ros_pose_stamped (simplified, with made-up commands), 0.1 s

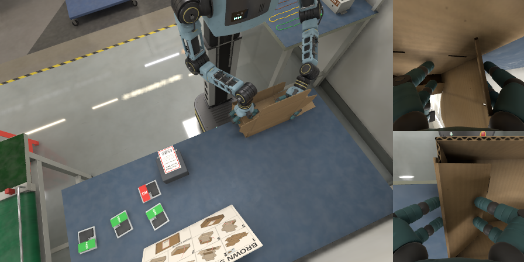R 381 -101 851, 3 6 -100, -1 100 6, 45, tips 19 -31 115, 19 30 114, -19 31 115, -19 -31 115. L 429 106 835, 45 -67 -59, 87 48 11, 78, tips 19 47 131, 19 -47 131, -19 -47 131, -19 47 131. Base. Camera 764 -431 1811, -39 9 -92, 37 93 -7
right_pose: {position: {x: 0.3810, y: -0.1015, z: 0.8511}, orientation: {x: -0.006, y: 0.999, z: 0.030, w: 0.016}}
right_gripper: {position: 0.0451}
right_thumb: {thumb_x: 0.0186, thumb_y: -0.0312, thumb_z: 0.1150}
right_index: {index_x: 0.0186, index_y: 0.0301, index_z: 0.1140}
right_middle: {middle_x: -0.0186, middle_y: 0.0307, middle_z: 0.1148}
right_ring: {ring_x: -0.0186, ring_y: -0.0308, ring_z: 0.1147}
left_pose: {position: {x: 0.4292, y: 0.1063, z: 0.8352}, orientation: {x: 0.475, y: 0.755, z: -0.185, w: 0.414}}
left_gripper: {position: 0.0777}
left_thumb: {thumb_x: 0.0191, thumb_y: 0.0469, thumb_z: 0.1309}
left_index: {index_x: 0.0186, index_y: -0.0470, index_z: 0.1310}
left_middle: {middle_x: -0.0186, middle_y: -0.0468, middle_z: 0.1313}
left_ring: {ring_x: -0.0186, ring_y: 0.0469, ring_z: 0.1310}
base: {forward: 0.0000, left: 0.0000, turn_left: 0.000}

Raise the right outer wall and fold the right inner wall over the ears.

right_pose: {position: {x: 0.3850, y: -0.1060, z: 0.8326}, orientation: {x: -0.006, y: 1.000, z: 0.005, w: 0.007}}
right_gripper: {position: 0.0403}
right_thumb: {thumb_x: 0.0185, thumb_y: -0.0263, thumb_z: 0.1111}
right_index: {index_x: 0.0186, index_y: 0.0306, index_z: 0.1150}
right_middle: {middle_x: -0.0186, middle_y: 0.0268, middle_z: 0.1109}
right_ring: {ring_x: -0.0186, ring_y: -0.0270, ring_z: 0.1107}
left_pose: {position: {x: 0.4292, y: 0.1047, z: 0.8264}, orientation: {x: 0.480, y: 0.751, z: -0.171, w: 0.420}}
left_gripper: {position: 0.0806}
left_index: {index_x: 0.0186, index_y: -0.0499, index_z: 0.1316}
left_middle: {middle_x: -0.0186, middle_y: -0.0464, middle_z: 0.1313}
left_ring: {ring_x: -0.0186, ring_y: 0.0432, ring_z: 0.1319}
base: {forward: -0.0001, left: 0.0000, turn_left: 0.000}
